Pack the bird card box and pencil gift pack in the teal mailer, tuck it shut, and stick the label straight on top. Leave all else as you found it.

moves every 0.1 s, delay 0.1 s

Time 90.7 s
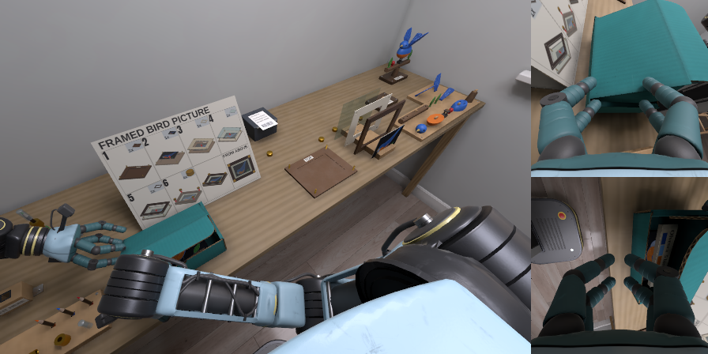C549 R446632287484596523446472579012t519486632i519514631m481514631r481486631e522616277 L405635315581555522547462420059t519538631i519462631m481464631r481538631e397581240 E466549

Lm500480499
Lm500479499
hold
Lm500478499
hold
Lt500502500
Lm500477498
Lt500502499
R501498500498500502500
R501497500496500503500 Lm500476498
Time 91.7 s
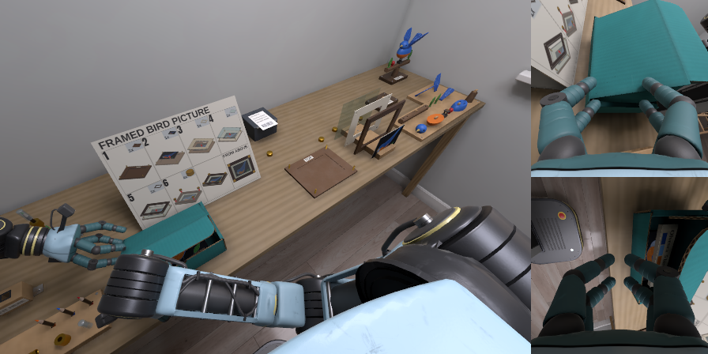C549 R446632287483596522446472579012t519486632i519514631m481514631r481486631e522616277 L405635315581555522547462421060t518538631i519462631m481464631r481538631e397581240 E466549

R502494499492501506500
R502490499488503508500
R501485500484504509500e504502497 Lm500476498
R499480501482505509500e499499506 Lm500475498
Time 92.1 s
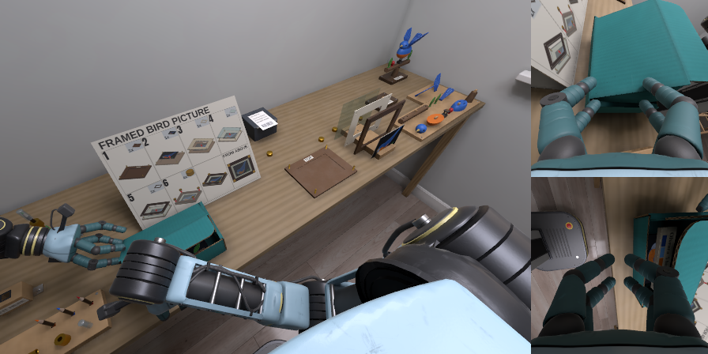C549 R446629287477597513449477583012t519486632i519514631m481514631r481486631e523617276 L405635315581555522547462421060t518538631i519462631m481464631r481538631e397581240 E466549

R497478503482505508500e497497521 Lt500502501
R496479504482505506500e497495529 Lm500475497
R495485507486504504500e497495524
R494493508490502503500 Lm500474497
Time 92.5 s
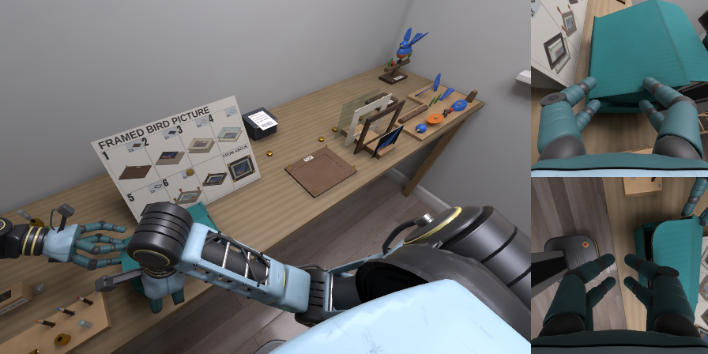C549 R445622287469595495456490589012t519486632i519514631m481514631r481486631e523616280 L405635315581555522547462421060t519538631i519462631m481463631r481538631e397581240 E466549

R494503509497501502500 Lt500501500
R495510507503499501500
R497515505509498500500
R498518504514497499500 Lm500474497
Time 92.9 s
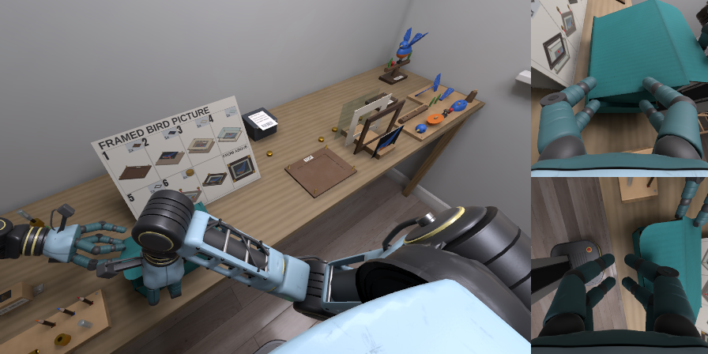C549 R443624290468594494456491590011t519486632i519514631m481510630r481486631e523615285 L405635315581555521547462421059t519537631i519462631m481462631r481538631e397581241 E466549

R498520504517496497500m500505501
R498521505517496496500m500506502 Lt500503500
R498522506516496495500m500507502
R497521507515496494500i500502501m500507502
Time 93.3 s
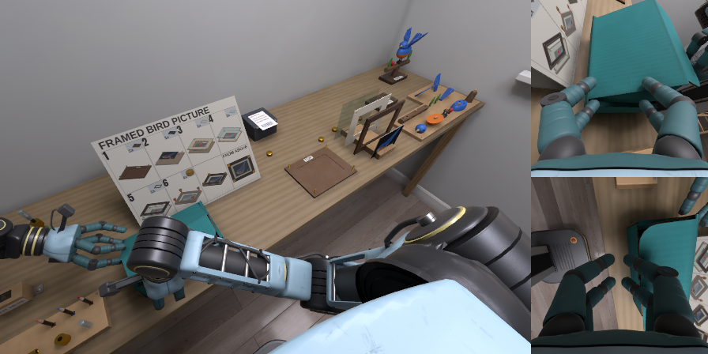C549 R443630291471595510452476585011t519486632i519513631m481511630r481486631e525616287 L405635315581555521547462421059t519537631i519462631m481462631r481538631e397581241 E466549

R498518507512497495500m500508502
R498513506508498496500m500508502 Lt499503500
R498508504
R498504503502499498500m500507502 Lt499503500m500474498
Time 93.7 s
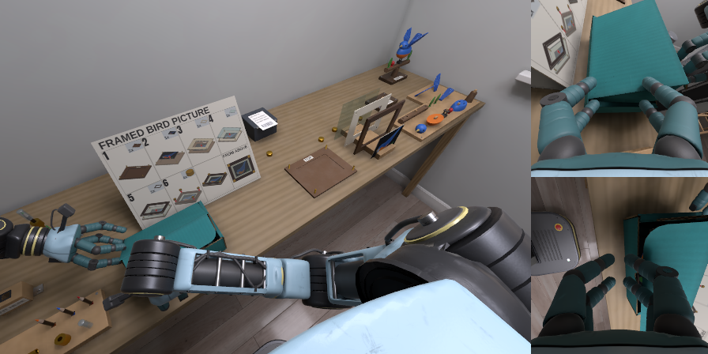C549 R443635293475595520449470581012t519486632i519514631m481513631r481486631e525615289 L405635315581555522547461421059t519538631i519462631m481462631r481538631e397581241 E466549

R499502502
hold
Ri500501500 Lt499503500
hold
R498502502501500500500i500500499 Lt499503500
R497504504503500500500 Lm500473497
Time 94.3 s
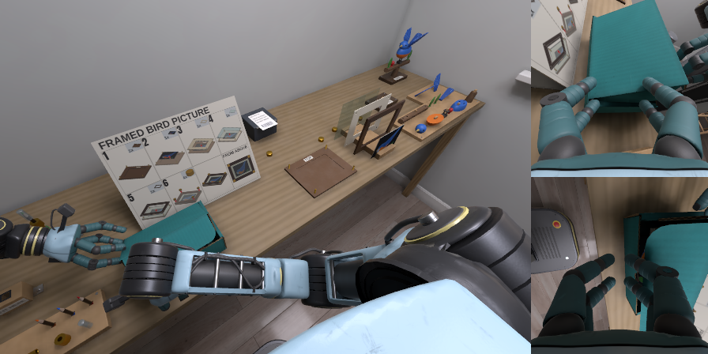C549 R443635293476595521448470580012t519486632i519515631m481514631r481486631e525615289 L405635315581555522547461421059t519538631i519462631m481462631r481538631e396581240 E466549

R495508507506499500500
R493512511509499500500
R490514515512499500500i500500501
R488514518512499502500
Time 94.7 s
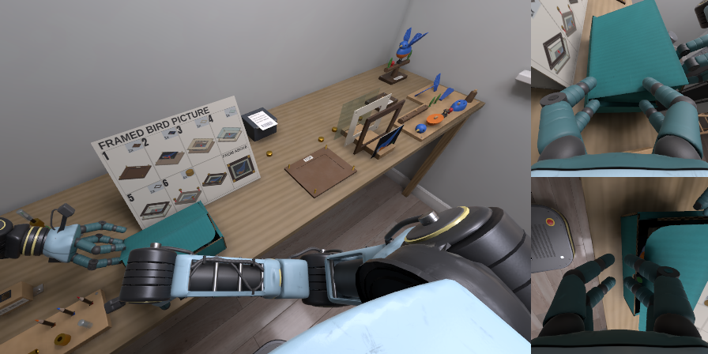C549 R442638294476594526448465578012t519486632i519514630m481514631r481486631e525615289 L405635315581555522547461421059t519538631i519462631m481462631r481538631e396581241 E466549

R487514519512499503500
R488515518511499505500m500506501 L501508498499501501500
R490516515510500506500 L502508498500502504500
R493516511509500507500 L503509497502503508500
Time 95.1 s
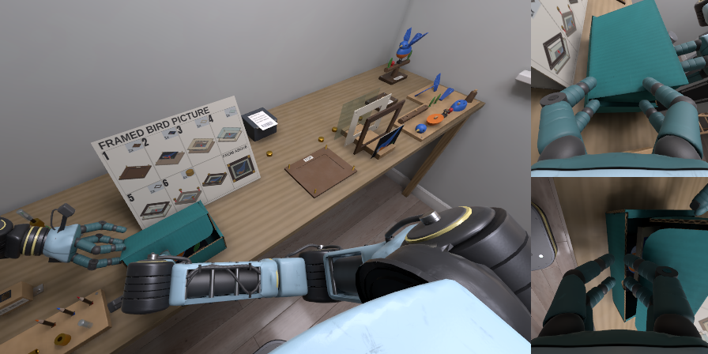C549 R438642300473588538449453572011t519486632i519513631m481515631r481486631e525614291 L405635315581555522547461421060t518538631i519462631m481462631r481538631e396581240 E466549

R496514506510500507500 L504510497504504512500m500473496
R499511502511499508500m500504501 L504511496505505516500
R500507500511499508500 L504512496506506518500
R500504500511499508500 L504512496506506518500
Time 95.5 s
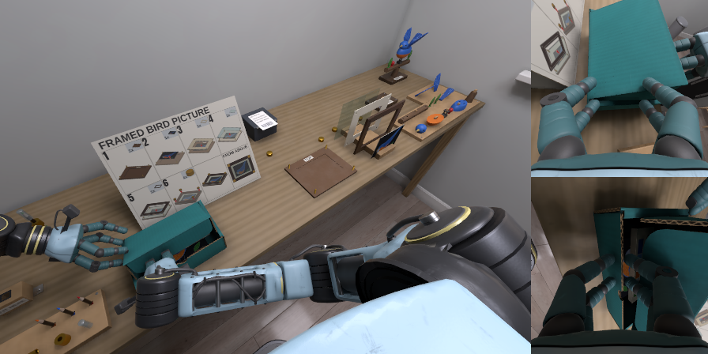C549 R436647303465579550454439565011t519486632i519514631m481516631r481486631e529615291 L406636314573565521548473417060t518538631i519462631m481462631r481538631e392581233 E466549

R500503500510500507500m500503501e508501503 L503512497505505516500m500473496
R499502500508500505500 L502511498503504512500t500503501e494497492
R500499500505500503500 L501510498501503508500m500476497e496496496
R501494500i500501500
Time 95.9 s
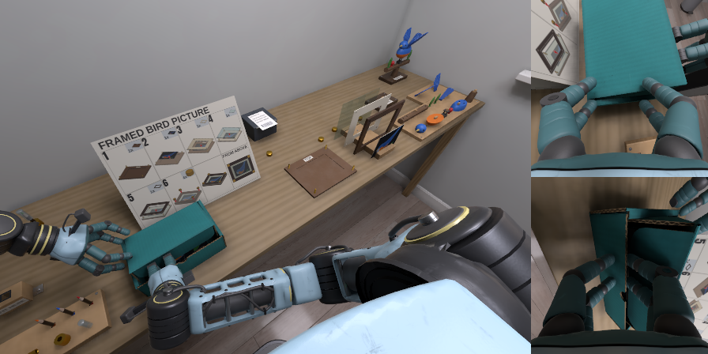C549 R436647303459571558459429558011t519486632i519513631m481515631r481486631e531615292 L407637313561576522547487413060t519538631i519462631m481452630r481538631e389580229 E466549

R504485495 L502505499501501505500t500501500i500501500m500499501r500499500
R510475486m500503501 L504505497502502510500t499495499i500507499m500517503r500493499
R515470478i500503500 L505506496504503516500t499491499i500512499m500525503r500488499
R517472476 L505506497505503520500t499491499i500512498m500522501r500488498
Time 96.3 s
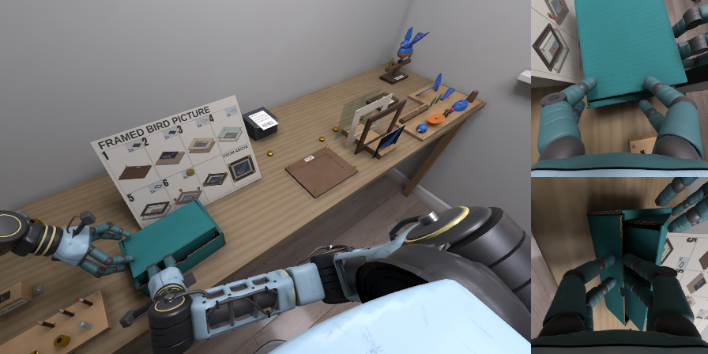C550 R439642299458569559460428557010t519486632i519512631m481515631r481486631e534616290 L408639312556580521547491412056t519538631i519466631m481445630r481534631e388579226 E466549

R515478479m500499500 L505506498505503522500t500497500i500504500m500513501r500496500
R510487486500500500500i500500501m500497499 L505507498505502523500t500494500i500505500m500513500r500495500
R506494493i500499500 L505507498505502522500m500510499r500497500
L505507498505501520500t500496500i500501500m500507499r500499500
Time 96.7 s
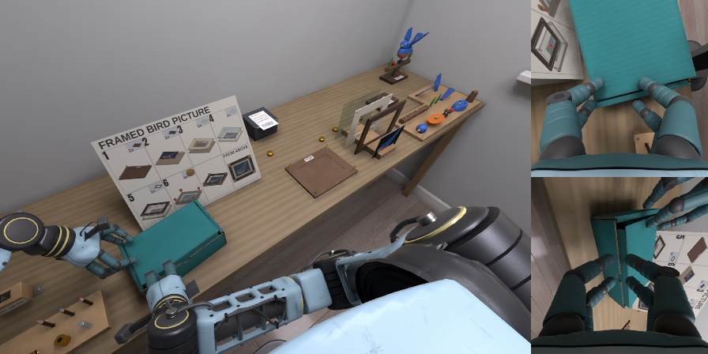C550 R443635293458569559460428557012t519486632i519515631m481516632r481486631e534616289 L408641312535590524544507411040t519531630i519474630m481457631r481526630e386576223 E466549

L504506499504500516500t500499500i500498500m500505499r500502500
L503504499503500511500t500501500m500503500
Lt499499501i500500501m500504501r500500501
L501505500t499509501i500491501r500509501
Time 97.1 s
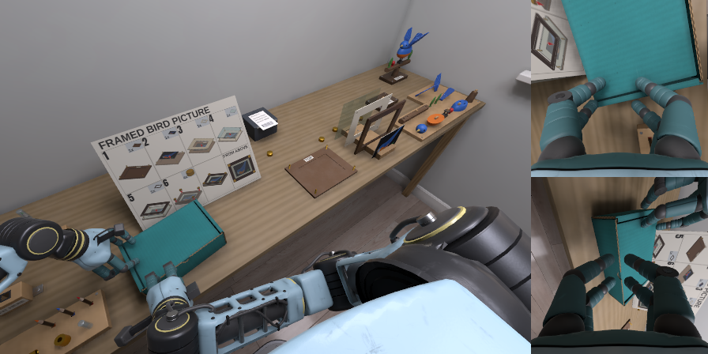C549 R443635293458569559460428556012t519486632i519514631m481515631r481486631e534616289 L409642312521594528542517411038t519528630i519474630m481461631r481526630e385575223 E466549

Li500490501m500502500r500509501
Lr500508500
hold
Lr500503500
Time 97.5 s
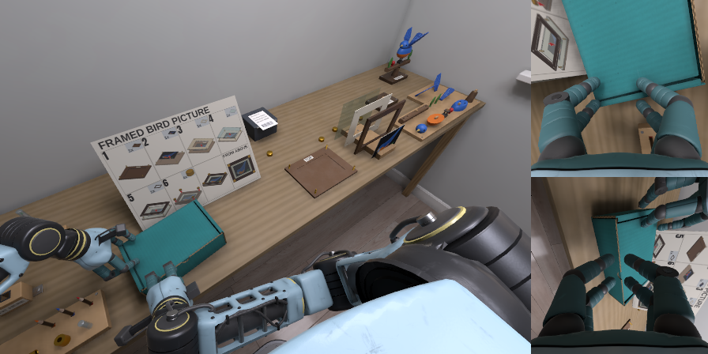C550 R443635293458569559460428557012t519486632i519514631m481515631r481486631e534616289 L409642312519594528541518411047t519530630i519466631m481463631r481534631e385575223 E466549

Lm500499500
hold
L501504499t500508502i500499500r500501500
L501502499t500511502i500496500m500496500r500504500
L501497499t500514502i500493500m500494500r500507500
L502489498t500514501i500493500m500494500r500507500
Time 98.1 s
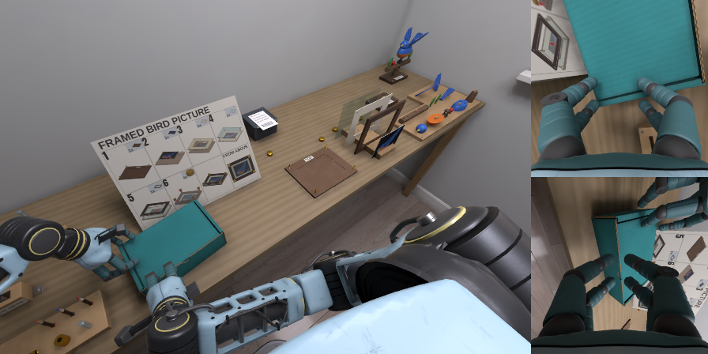C550 R443635293458570559460428557012t519486632i519514631m481515631r481486631e534616289 L409642312519594528542518411052t519531630i519462631m481461631r481538631e385575223 E466549

R501499499 L501479499500500500500t500488500i500512500m500512500r500488500
L498469502500500498500t500488500i500512500m500512500r500488500
L493466507499499493500t500488500i500511500m500512500r500488500
L488468512498498489500t500494500i500512500m500512500r500488500
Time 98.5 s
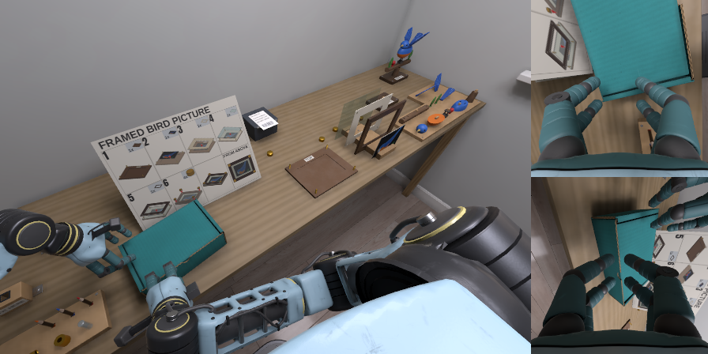C550 R443635293458569559460428557012t519486632i519514631m481515631r481486631e534616289 L408635312520594528542517411043t519528631i519468632m481468631r481532631e385573222 E466549

L485472515497498485500t500494500i500512500m500512500r500488500e503492514
L483475517497498483500t500494500i500506500m500505500r500494500e505493518
L485479515498498485500t500498500m500502500
L489483512499498488500t500495498i500507498m500506498r500494498
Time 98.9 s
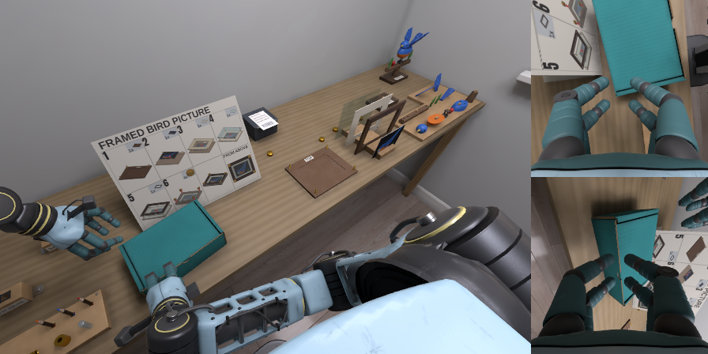C550 R443635293458570559460428557012t519486632i519514631m481515631r481486631e534616289 L403625318537589525546506412026t519521631i519478632m481478631r481522631e386570227 E466549

L494489507499499492500t500499500i500502500m500501500r500499500
L498494503500499496500t500496499i500506498m500505498r500494498
Lt500501500i500499500m500500501r500500501
Lt500501500
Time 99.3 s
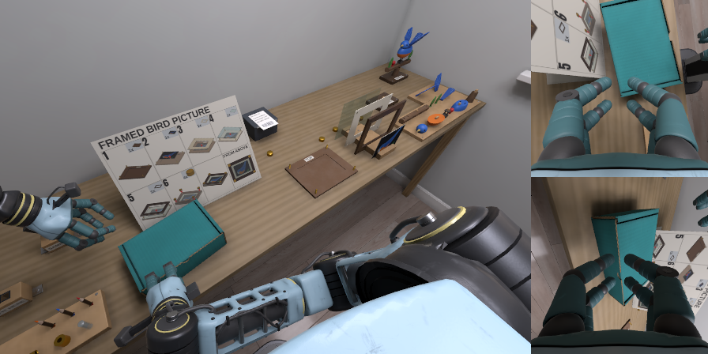C550 R443635293458570559460428557012t519486632i519514631m481515631r481486631e534616289 L401622319543586525548502412019t519518631i519483630m481482630r481518630e386570229 E466549

Lm500499501
Lr500501500
B500499501
B500492506
B499478517
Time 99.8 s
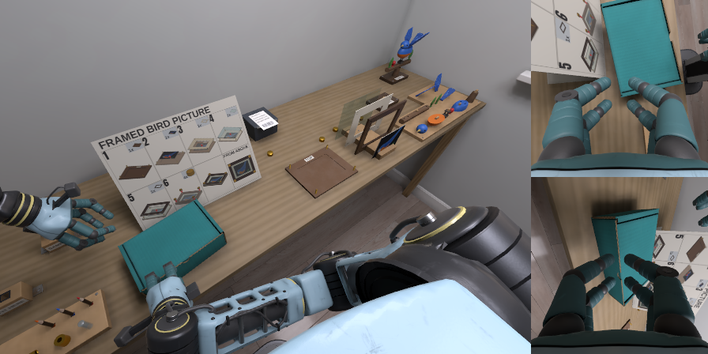C549 R443635293459570559459428556012t519486632i519514631m481515631r481486631e535616289 L401622320543586526548502412022t519519631i519481631m481481631r481519631e387570230 E466549

B499464528
B499452537
B499445542
B499443544
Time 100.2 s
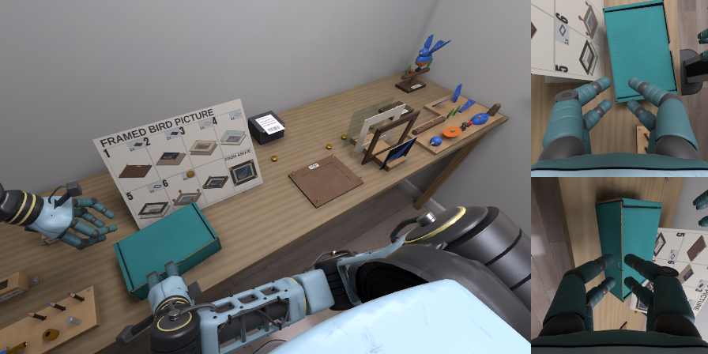C549 R444635293458569559460428557012t519486632i519514631m481515631r481486631e534616287 L402622320543586526548502412022t519519631i519481631m481481631r481519631e385570231 E466549

B499446542
B499453537
B499464528
B500478517
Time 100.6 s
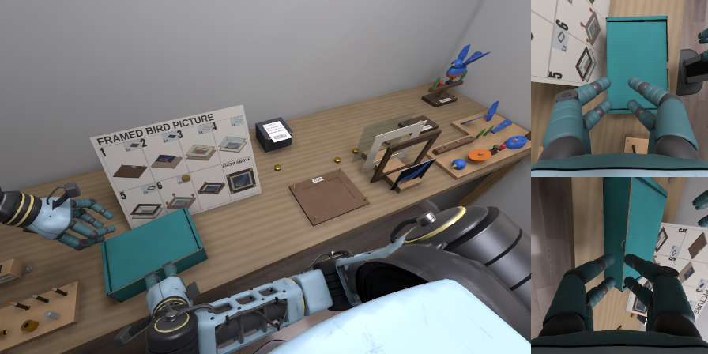C550 R443635293458569559460428557012t519486632i519514631m481515631r481486631e532616287 L400622319543587526548502412022t519519631i519481631m481481631r481519631e384570229 E466549

hold
hold
hold
hold
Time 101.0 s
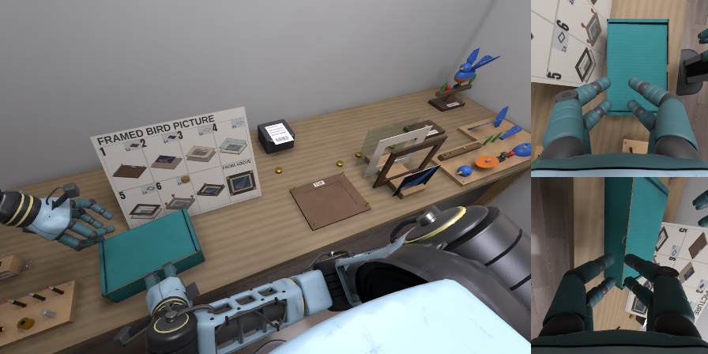C550 R443635293458570559460428557012t519486632i519514631m481515631r481486631e534616288 L401622319543586526548502412022t519519631i519481631m481481631r481519631e387570229 E466549

hold
hold
hold
hold
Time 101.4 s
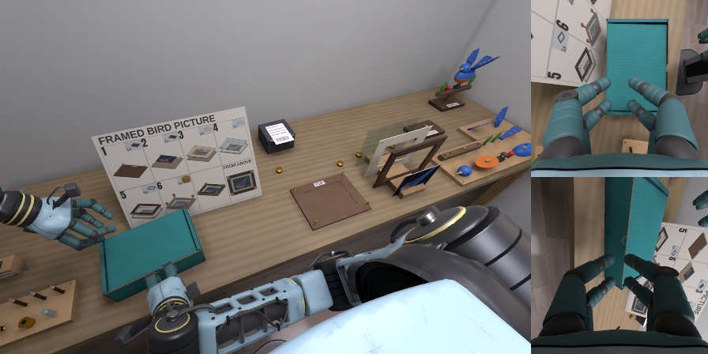C550 R443635293458570559460428557012t519486632i519514631m481515631r481486631e534616288 L401622319543586526548502412022t519519631i519481631m481481631r481519631e386570229 E466549

R505498506t500498500i500502500m500501500r500498500
R511496515501501501500t500496500i500504500m500504500r500496500
R521494529503502502500r500496500
R530492542504503502500
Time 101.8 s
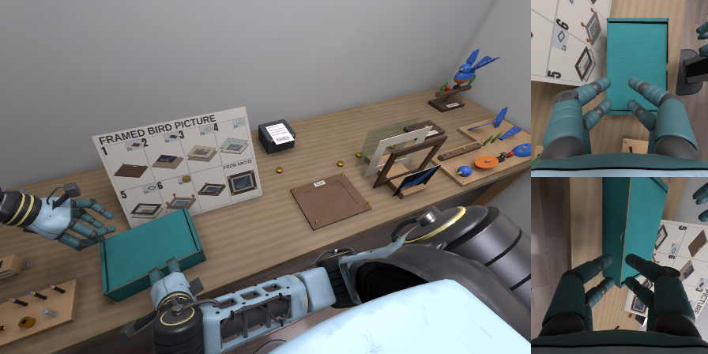C550 R446634297458569560461427556018t519483632i519517631m481517631r481483631e538616291 L401622320543586526548502412022t519519631i519481631m481481631r481519631e387570229 E466549

R536491552505503503500m500501500e541489528
R539491557506503503500e546485530
R540491559506503503500e548480529
R541492559506504503500e549477525
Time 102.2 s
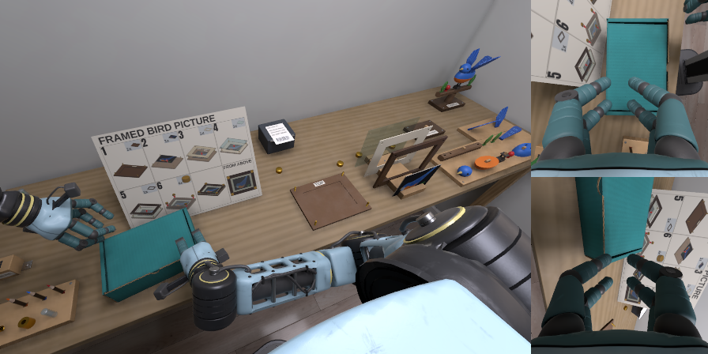C550 R456632313458564564464424554019t519482632i519518631m481518631r481482631e549613298 L401622319543586526548502412022t519519631i519481631m481481631r481519631e386570229 E466549

R541493559506504503500e548473522
R541495559506504503500e547470520
R541497559506504503500e545467517
R540498559506504503500e542465515
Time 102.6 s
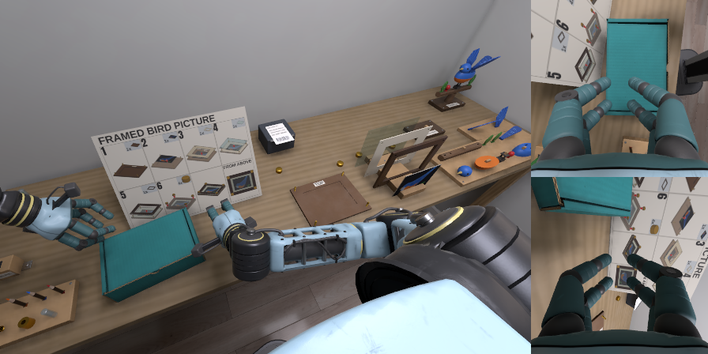C550 R471630336459558570470419550019t519482632i519518631m481518631r481482631e569602307 L401622319543586526548502412022t519519631i519481631m481481631r481519631e386570229 E466549

R540499559506504503500e538464512
R540500559506504502500e534464510
R541502559506504502500e529465508
R541503559506504503500
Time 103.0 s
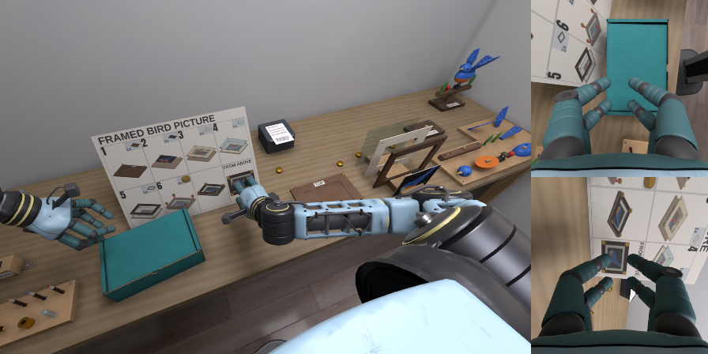C550 R482630354460553575474415546019t519482632i519518631m481518631r481482631e579593311 L401622319543586526548502412022t519519631i519481631m481481631r481519631e386570229 E466549

R541504558506504503500
R540505558506503503500
R540507558506503503500
R540509558506504503500
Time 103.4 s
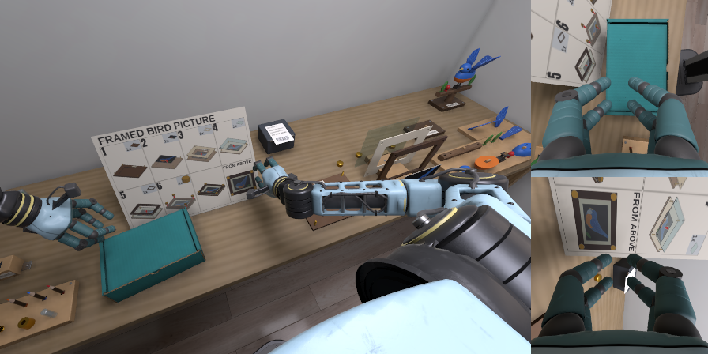C550 R497632377461545580480411541019t519482632i519518631m481518631r481482631e588581312 L401622319543586526548502412022t519519631i519481631m481481631r481519631e386570229 E466549

R541510559506504503500
R541511558506504502500
R540512556506504502500e494507502
R537512552505503502500
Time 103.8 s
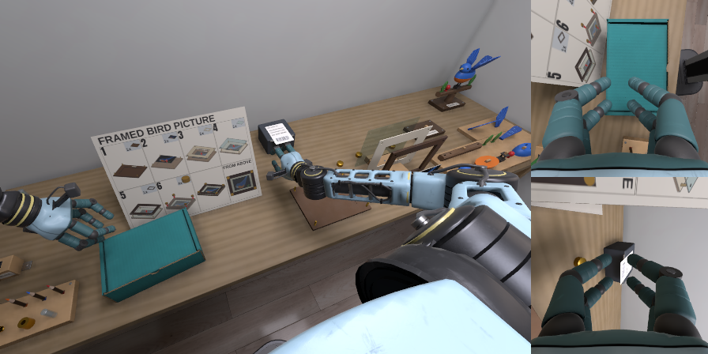C550 R509635395463539584484408536019t519482632i519518631m481518631r481482631e588580312 L401622319543586526548502412022t519519631i519481631m481481631r481519631e386570229 E466549

R530511542504503502500
R521508530
R512505516502502501500
R505502506
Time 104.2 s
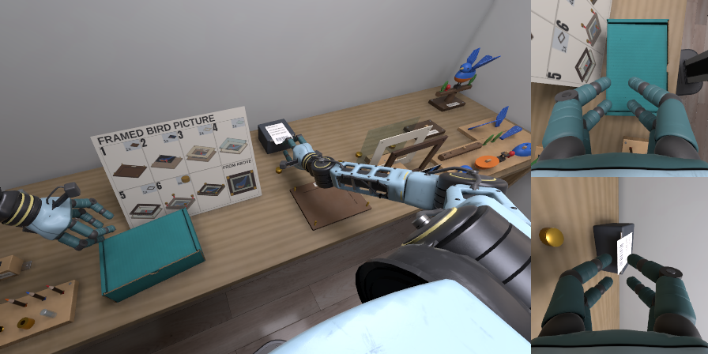C550 R518638409465535587487406532019t519482632i519518631m481518631r481482631e586583312 L401622319543587526548502412022t519519631i519481631m481481631r481519631e386570229 E466549

hold
hold
R500499499500500500500
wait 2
R498500503
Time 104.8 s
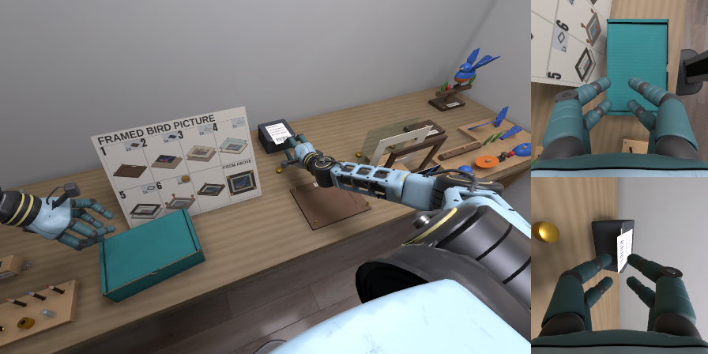C550 R519639410465534587487406532019t519482632i519518631m481518631r481482631e585585312 L401622319543586526548502412022t519519631i519481631m481481631r481519631e386570229 E466549

R496502508
R493505516
R491508523
R489510525
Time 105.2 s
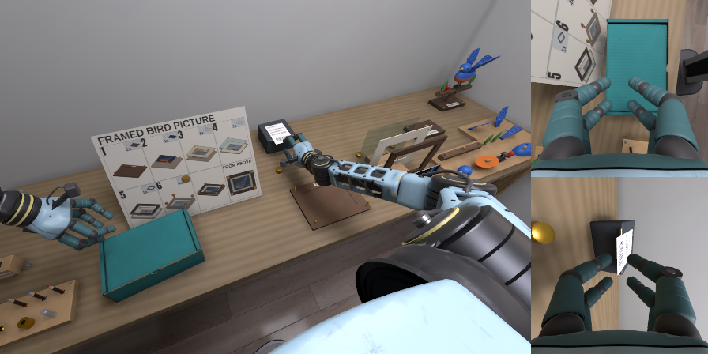C550 R518639413465534587487406532019t519482632i519518631m481518631r481482631e582587313 L401622319543587526548502412022t519519631i519481631m481481631r481519631e386570229 E466549

R489510524
R491507518
R494504512
hold
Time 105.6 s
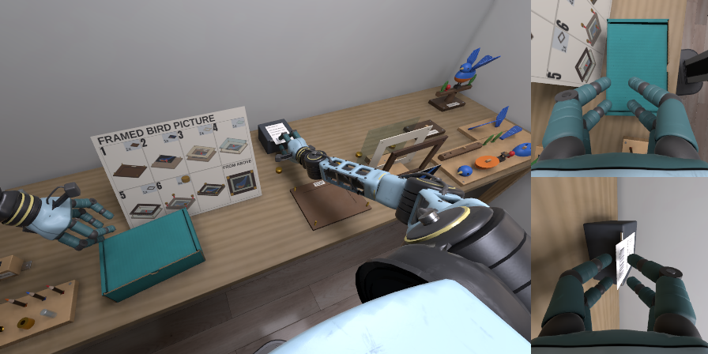C550 R515643421465534587487406532019t519482632i519518631m481518631r481482631e573592315 L401622319543587526548502412022t519519631i519481631m481481631r481519631e386570229 E466549

hold
hold
Rt500506500i500495500m500495500r500505500
hold
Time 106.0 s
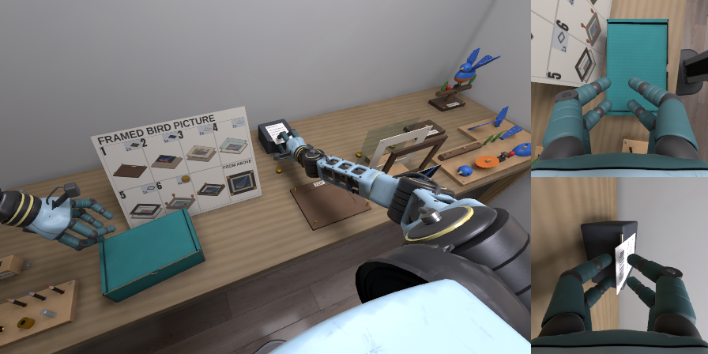C550 R514643423465534587487406532019t519482632i519518631m481518631r481482631e571593316 L401622319543586526548502412022t519519631i519481631m481481631r481519631e386570229 E466549

Rt500506500i500495500m500495500r500505500
Rt500506500i500495500m500495500r500506500
Rt500506500i500495500m500495500r500505500
Rt500506500i500495500m500495500r500506500
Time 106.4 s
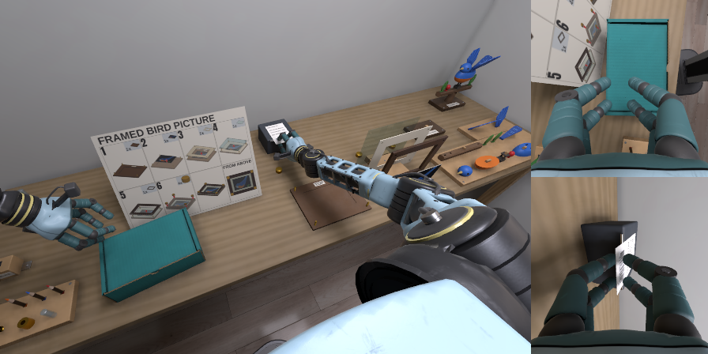C550 R514643423465534587487406532005t519491632i519511631m481512631r481489631e571593316 L401622319543586526548502412022t519519631i519481631m481481631r481519631e386570229 E466549

Rt500504499i500495500m500495500r500506500
Ri500497500m500495500
Rt500504498i500496498m500496498r500503498
Rt500505497i500495497m500495497r500504497
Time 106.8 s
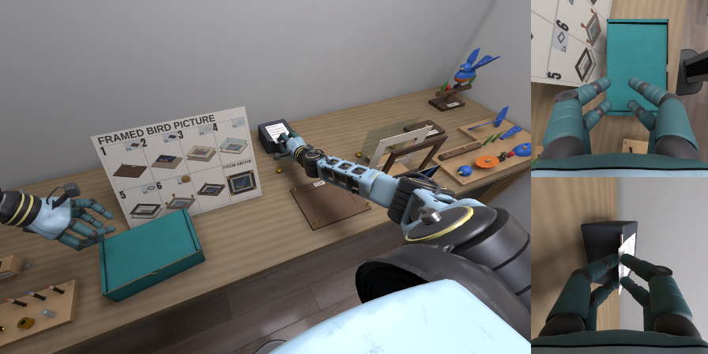C550 R514643423465534587487406532000t519494632i519509632m481508632r481493632e571593316 L401622319543586526548502412022t519519631i519481631m481481631r481519631e386570229 E466549

Rt500505498
hold
hold
hold
Rt500503499
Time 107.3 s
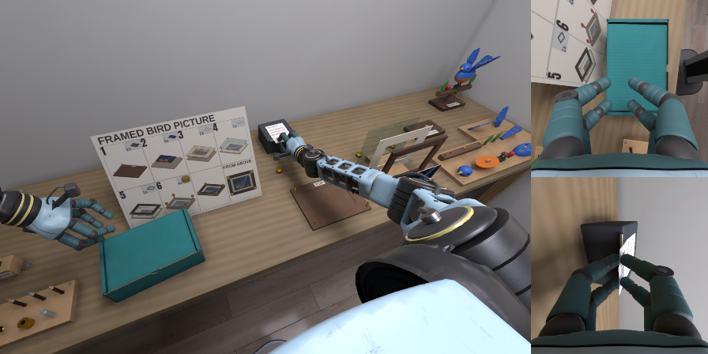C550 R514643423465534587487406532000t519495631i519509631m481508631r481494630e571593316 L401622319543586526548502412022t519519631i519481631m481481631r481519631e386570229 E466549

R501498497
hold
hold
hold
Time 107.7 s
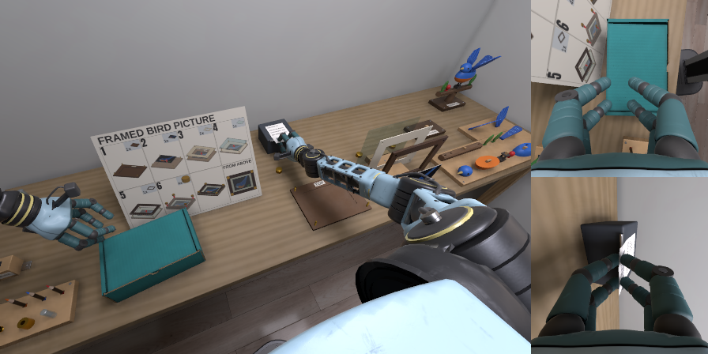C550 R514643423465534587487406532000t519495631i519509631m481508631r481494630e572592316 L401622319543586526548502412022t519519631i519481631m481481631r481519631e386570228 E466549

R500495497
R500490498
R500481499
R500473499
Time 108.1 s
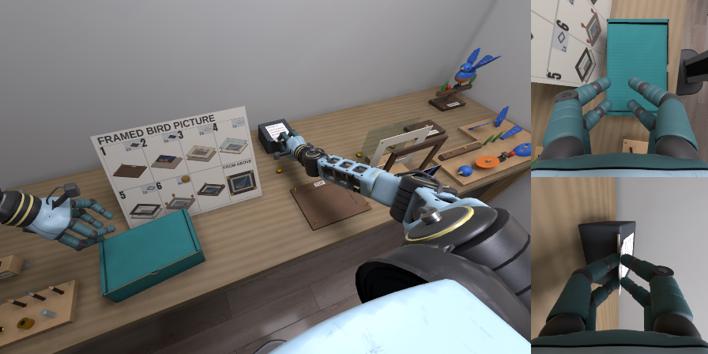C550 R514642423465534587487406532000t519495631i519509631m481508631r481494630e572592316 L401622319543587526548502412022t519519631i519481631m481481631r481519631e386569228 E466549

R500463499
R500457499e516468510
R503456492e521465507
R506457483499499500500
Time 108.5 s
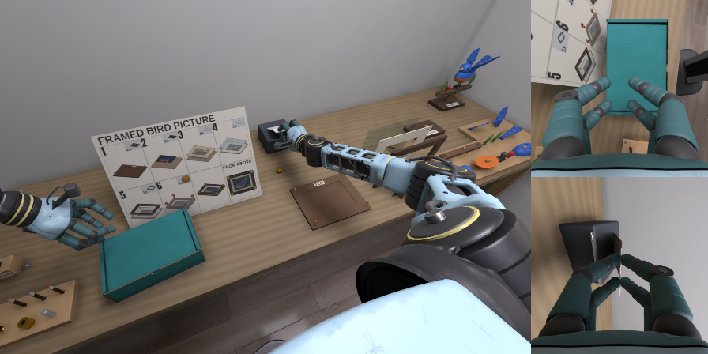C550 R514630423465534587487406532000t519495631i519509631m481508631r481494630e577584319 L401622319543586526548502412022t519519631i519481631m481481631r481519631e386570229 E466549

R509463470
R511467460498498499500
R509472453
R506475451498498499500r500502499
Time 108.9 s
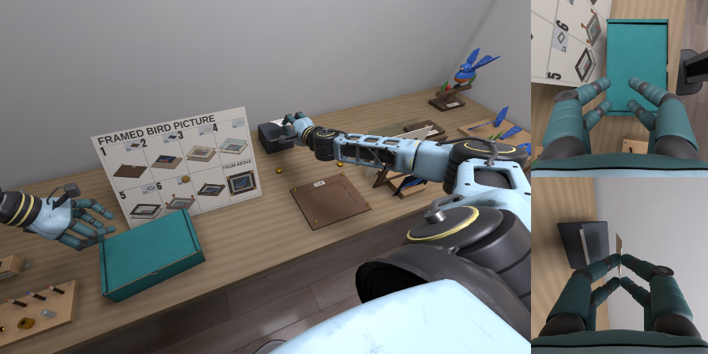C550 R517617412465536586486407533000t519495631i519509631m481508631r481494630e590567317 L401622319543586526548502412022t519519631i519481631m481481631r481519631e386570229 E466549

R501478450498498499500
R497481450498498499500
R492483450498498499500
R488485450
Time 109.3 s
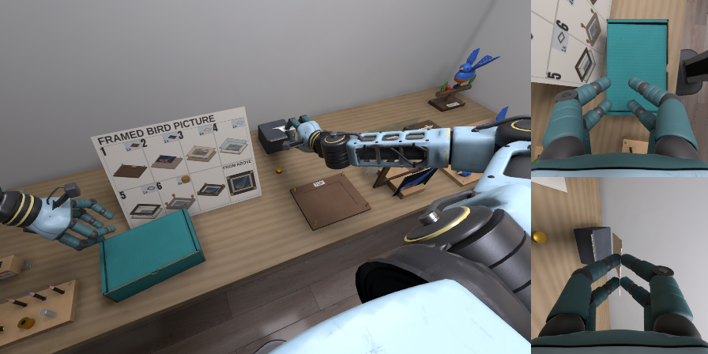C550 R517610395463539585484408535000t519495631i519509631m481508631r481494630e596554313 L401622319543586526548502412022t519519631i519481631m481481631r481519631e386570229 E466549

R483487450498498499500
R479489450498498499500
R473491450498498499500
R469492450
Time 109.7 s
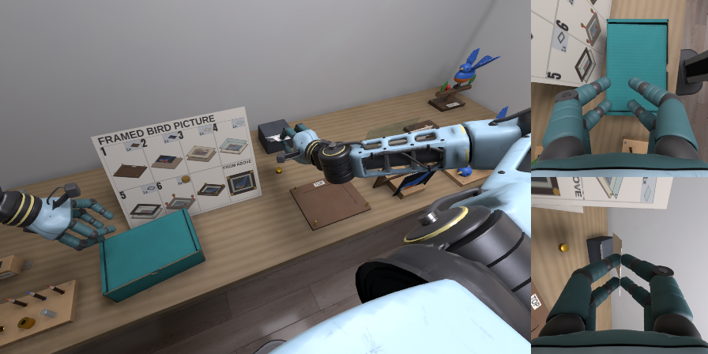C550 R512607381463541583483409537000t519495631i519509631m481508631r481494630e597549312 L401622319543586526548502412022t519519631i519481631m481481631r481519631e386570229 E466549

R464494450498498499500
R460497451
R455499450498498499500
R451502450498498499500e468569512
